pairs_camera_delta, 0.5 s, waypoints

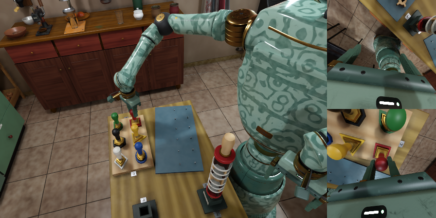R -153 18 1001, 6 71 71, -66 -50 56, 33. L 359 233 574, 3 72 69, -63 -52 58, 110. Base. Camera 810, -6 -71 -70

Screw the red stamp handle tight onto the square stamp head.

R: position x=+0 y=+1 z=+0 rotation rx=+4.5 ry=+47.6 rz=+47.8 grip=-33 | L: position x=+0 y=+0 z=+0 | base forward=+0 left=+0 turn_left=+0.0
